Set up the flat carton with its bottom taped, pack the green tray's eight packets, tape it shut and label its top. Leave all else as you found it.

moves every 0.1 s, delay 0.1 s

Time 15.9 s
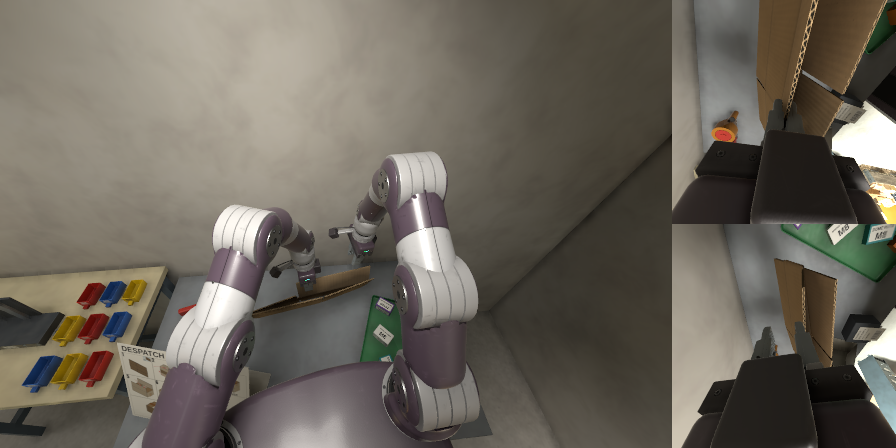C547 R518675364490599505531508405038e529560323 L478691351502600493526493404007e465579312

R515502451495495490500
R510501466497496493500
L499498499500500500500
R500499496499500499500
R500499499
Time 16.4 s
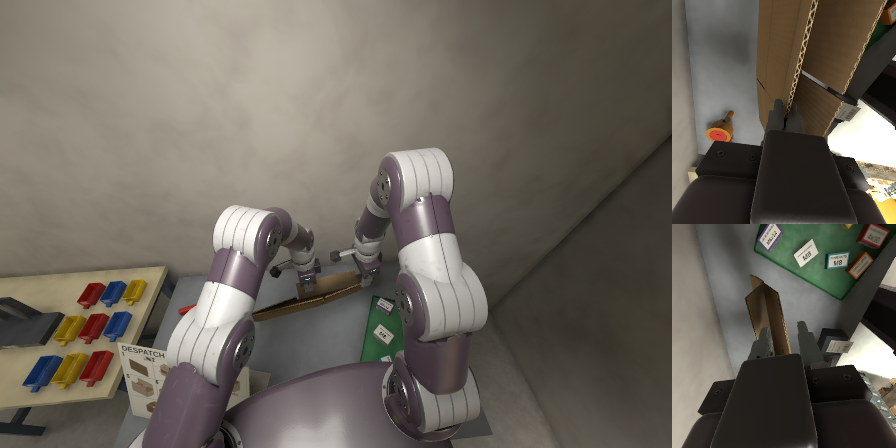C547 R522676351500600501536501407038e528557319 L478691351503600492526492404007e465579313

hold
hold
L500498497
R499498497 L499498496
R499498497 L499498497
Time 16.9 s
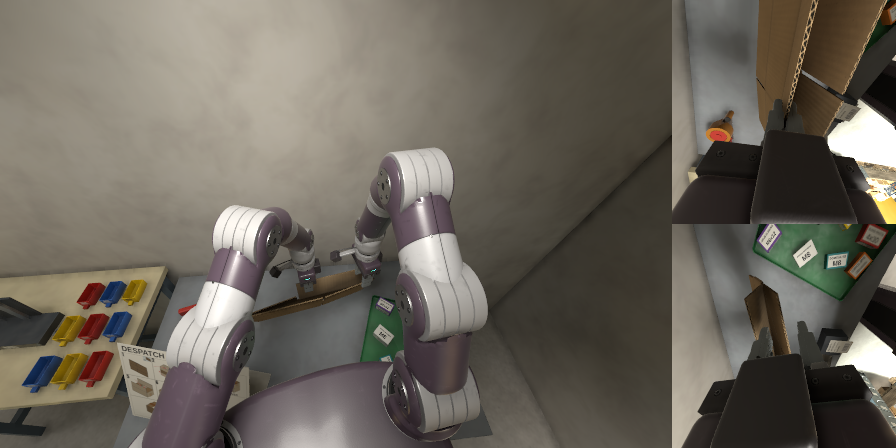C547 R522675351500600500536500407038e528557318 L478691350503600492526492404007e465579312

hold
hold
hold
R499514501
R499528503
R499530502
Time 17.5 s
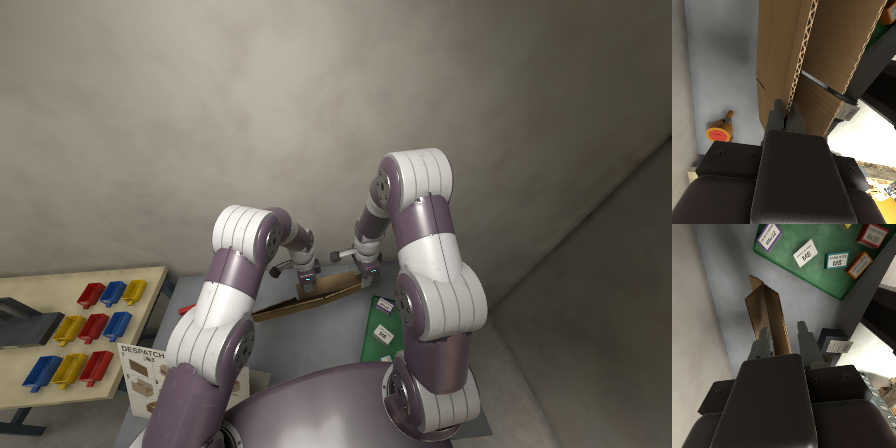C547 R522678351500600500536500407038e528558320 L478691350503600492526492404007e465579313

R499524500
R499517499
R500511498501500500496
R500505498500496500500 L500498497501500500500
R500498501500490500487 L500497497502500501500
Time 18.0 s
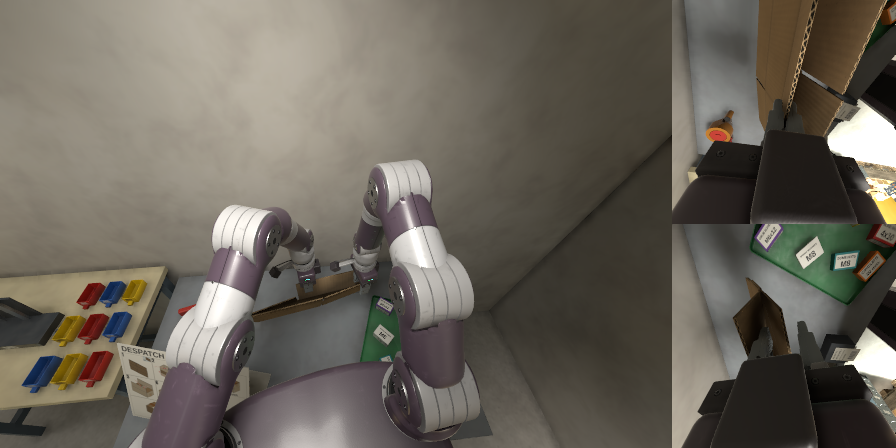C547 R522690351500600500536500407033e526567327 L478691350503600492526492404007e465579312

R500491502500485500500 L500493497503500501500
R501487501501480500490 L500489497503500501500
R503484499501476500500 L500487497503501501500
R506484497500473500494 L500486498504501501500
R509485496499468499494 L499487497
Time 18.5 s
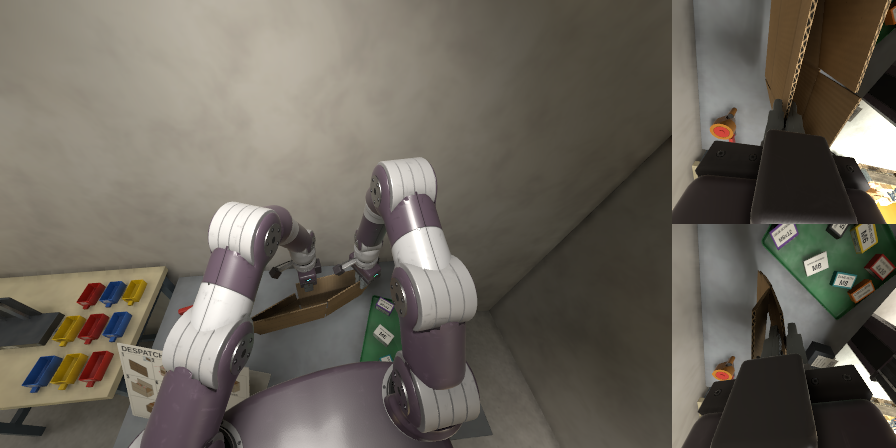C547 R523686353500600501563501422012e527564325 L479687349501600497526496404007e466574309

R512485496500463499500 L499487498502501501500
R515485496500458500500 L498487498
R518486496500453500500 L498488498
R520491498500450499500 L498492497500501501500
R520496502500449499500
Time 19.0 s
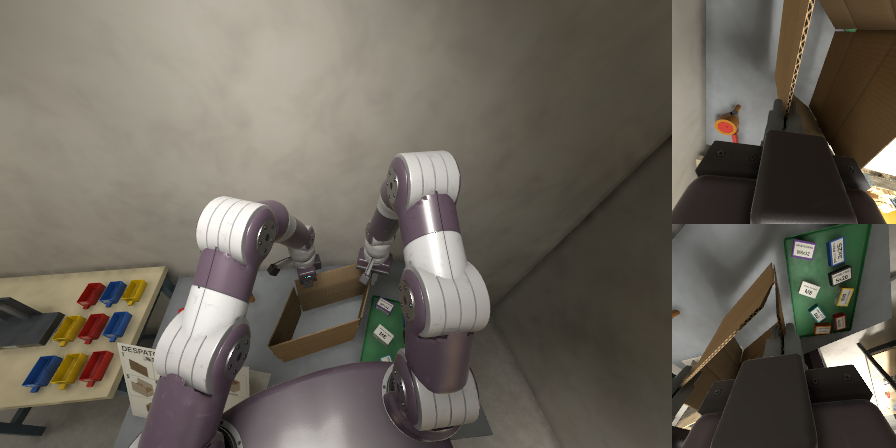C547 R530678351499600500599501483007e533558320 L479681349501600500528500404007e465569306

R518499508500448500500 L497500497500501501500
R515499513500448500500 L496500497500500501500
R512499518501448499500 L495499497499499501500
R508498520501447499500 L495499496499499501500
R502498523501446500500 L494499495500499501500
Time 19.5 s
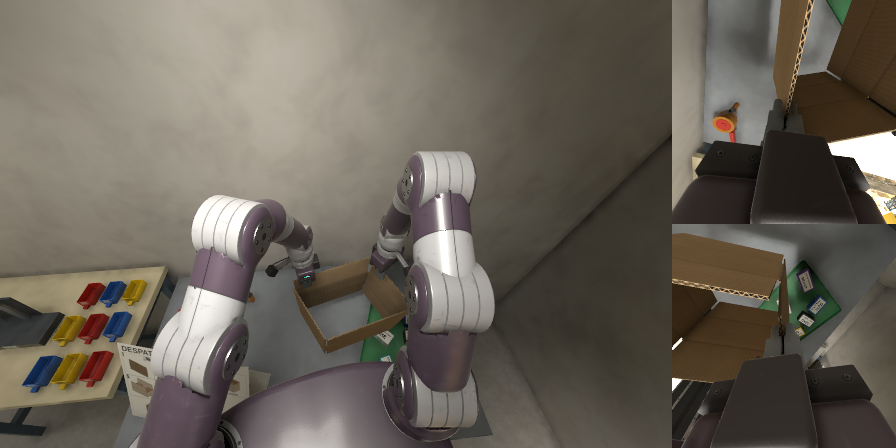C547 R539678356500600499570501572007e538560322 L478680348501600500532500405007e464568306

R497498525501448500500 L493499494500498501500
R489498524501459500500 L492499493499496501500
R480499521501473500495 L488500491499492501500
R470499517501493499495 L484499487500487501500
R462499512500510499494 L481499483500483501500
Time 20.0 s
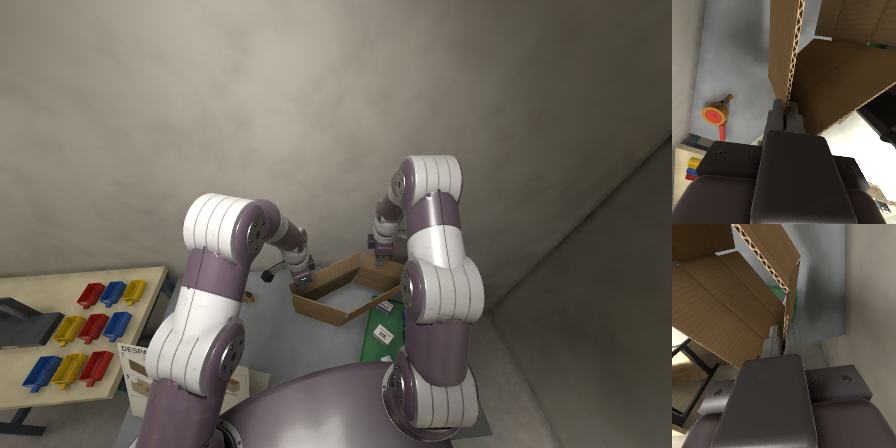C547 R536678369499600500498500600011e536565328 L474680346501600500544500410008e462566305

R456498508500518500495 L483499482499480501500
R454499508501520500500 L487500481499478500500
R455508507501520500500 L493509482499477500500
R457520506501518501500 L497521484499478500500
R461533507501516502500 L498534490499482500500
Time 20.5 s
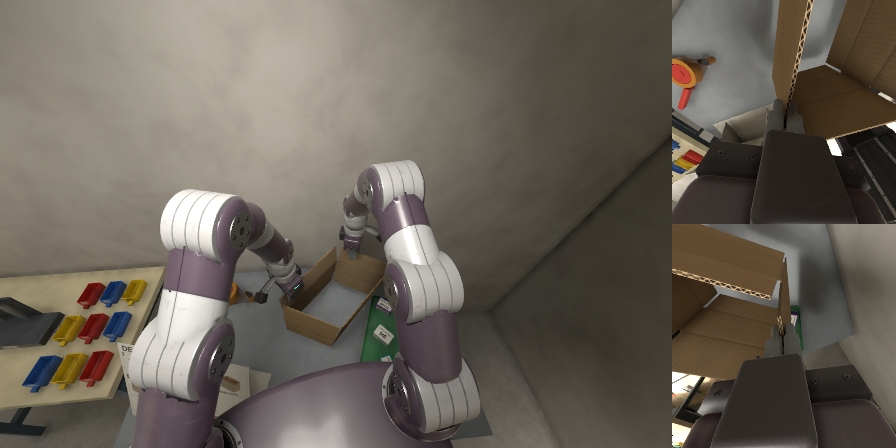C547 R514679376501600500529500596007e524570331 L466682337501600501578500437007e459563303

R466541508501513502500 L495542496499486500500
R467541511 L486541503499492501500
R467534513501500501500 L477535508499497501500
R474523511501495501500 L479526507
R484514508501492501500 L485517504
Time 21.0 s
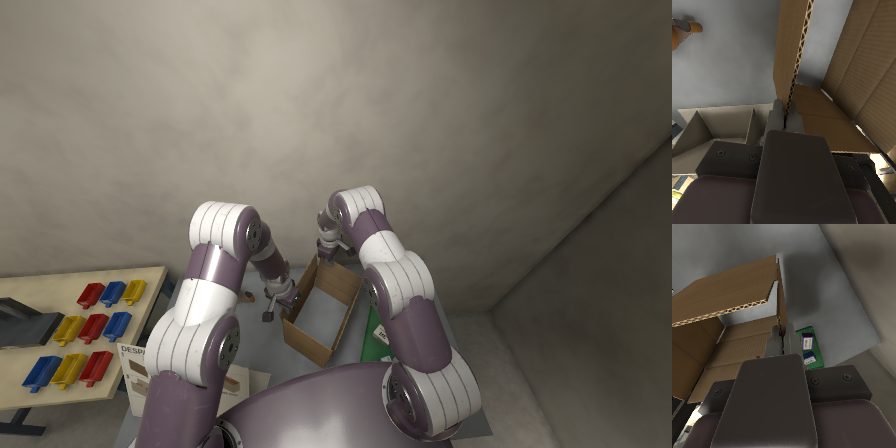C547 R495700381500600500545500589007e511591337 L460702337500600500591500459007e456578313

R494507504501494501500 L493508502
L499502501
hold
L501499501
hold
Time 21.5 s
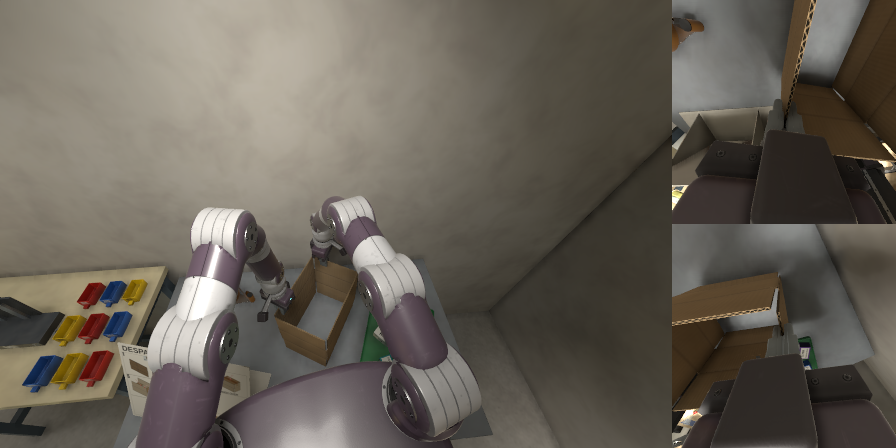C547 R491703384500600500539500592003e509597339 L456706338500600499591500458007e454582316

R501502498502499500500
R501502496507497497500 L500499500502500500500
R501502493512497494506
R500502489516497492500
R497503485517499492512
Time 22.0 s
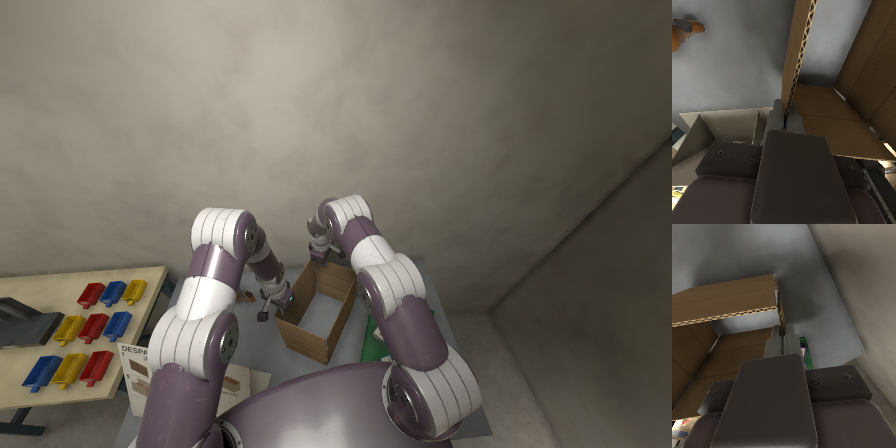C547 R490704383506599512537486592008e504592334 L456707338500600500591500458007e454583316

R489509479510502496500
R483515474502505501515
R485521470495504505500 L501498500502501499500
R489526469489500508512
R492525472485499510500
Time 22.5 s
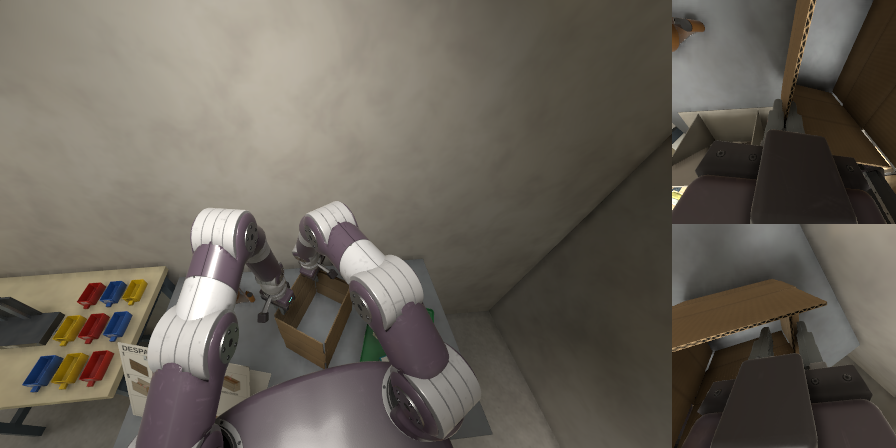C547 R483709373507598521541478589049e498594331 L456707339500600500591500459007e454583317

R495528475484499511507
R497531480485499512500
R499524488486499511500 L501498502
R501496497489500508500
R505467502491500506508
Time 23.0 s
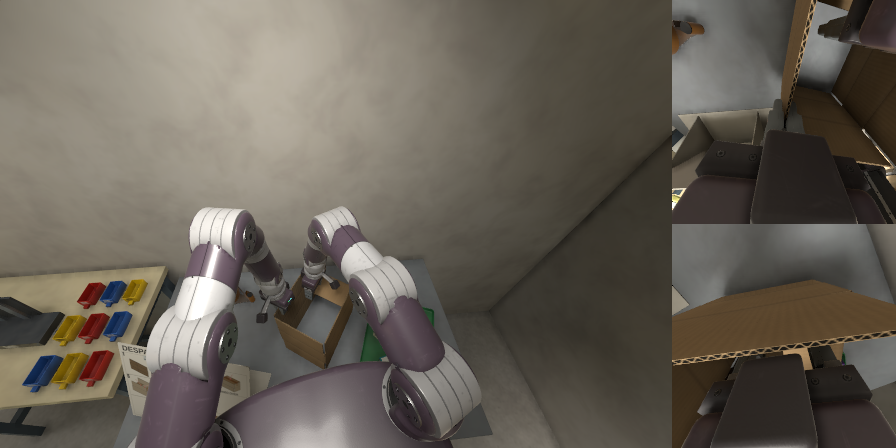C547 R480720365490599500541504591057e501602336 L456707339501600501591500458007e454582316

R516449509492500504500
R530446513492500503505 L500498497500500501500
R547470524493500503500
R557500530493499503500 L501499499499500501500
R543525518 L500500500
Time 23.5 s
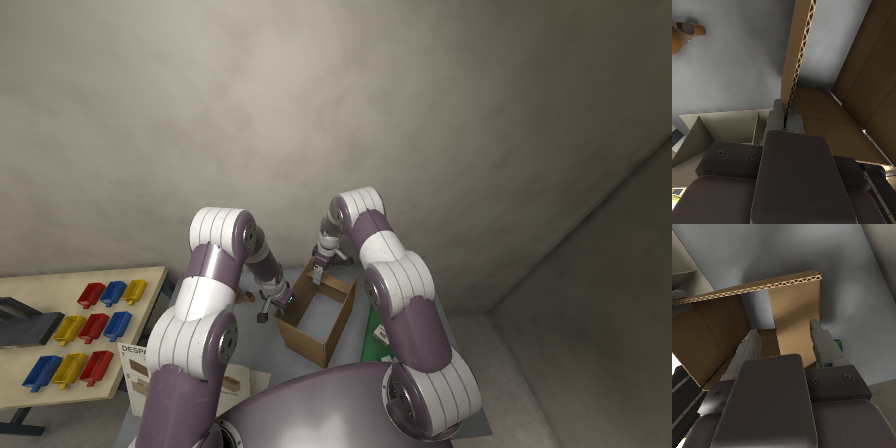C547 R492701372482598486541520589070e515590339 L456706339500600502591500458007e454582316

R520537501 L499501500498500501521
R503535488 L494500500
R497528484 L488498501499501500540
R497525486 L484491503500501500528
R498524491 L484484505
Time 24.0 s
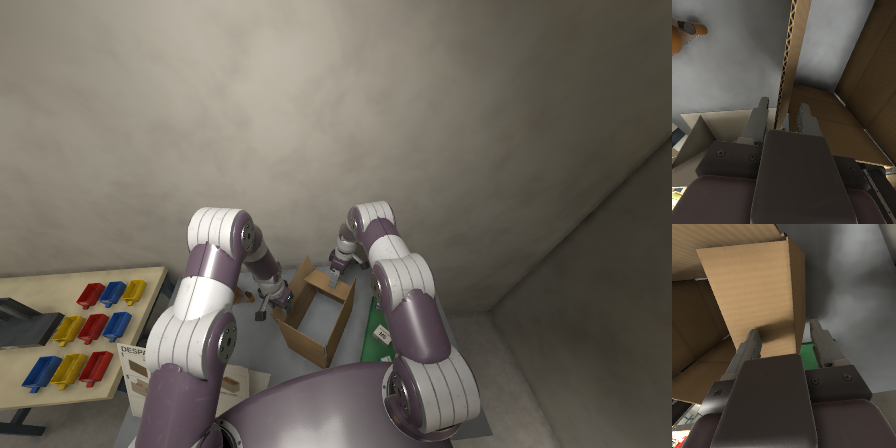C547 R502717373481597482540524589070e521605343 L454706339500600500591500458049e452582316

R500516496 L490477504
L498475499500499500472
R501501499 L508479488501499499500
L515485478503500497500
L518489474503500496500
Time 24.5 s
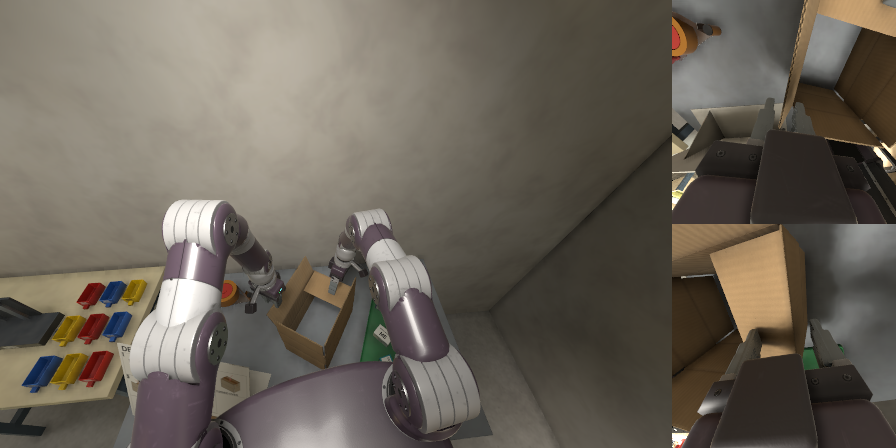C547 R502724371481596482540525588070e521610344 L452695338502600502591499459028e450571310

L519489474503500495500
L518490475503500495482
L516495476503499496500
L516500475503499497500
L516501474503500496500
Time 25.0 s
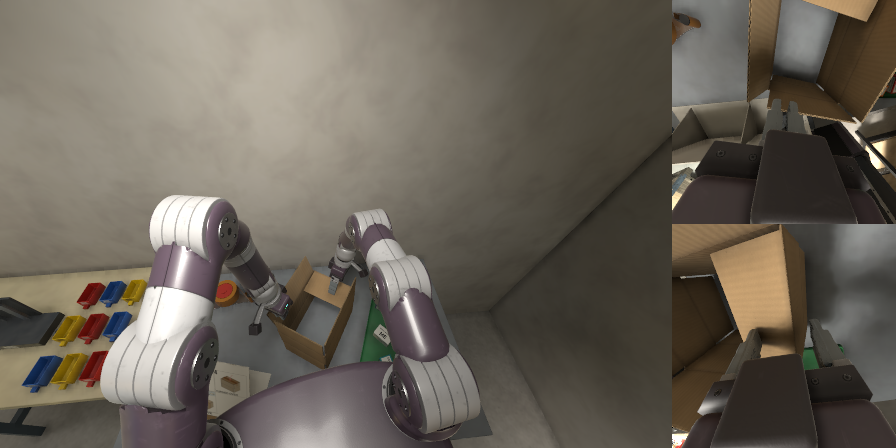C547 R502724371481596482540524588070e521610344 L460691327508599508591495459010e453566303

L516502473503500496500
L516502473502500496500
L515505474502500496490
L515517475503499496500
L514530477502500496500
